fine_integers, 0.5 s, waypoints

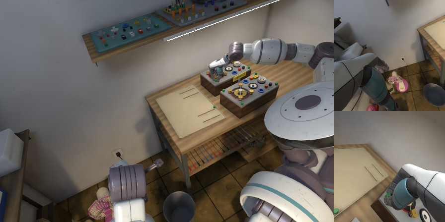R 763 -407 150, 0 0 -100, 100 2 0, 1, tips 21 42 154, 24 71 155, 9 55 79. L 513 456 292, 0 0 -100, -100 0 0, 119, tips 21 14 152, 30 -130 154, 6 -130 154. Base. Camera 130 503 944, 59 -42 -69, -69 -71 -16
76314,-40745,14993,-21966,-22435,-25,51,2103,4233,15356,2412,7145,15512,859,5503,7920,51314,45594,29203,22213,-22212,-5,11900,2137,1351,15194,2994,-12959,15360,580,-13011,15448,0,0,0

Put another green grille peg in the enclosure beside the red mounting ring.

76267,-40955,14451,-22021,-22498,-10,2,2270,5131,15145,2532,6292,15240,859,5603,7820,51335,45614,29176,22212,-22211,-6,11900,2137,1351,15194,2994,-12957,15361,580,-13009,15449,-1,1,3
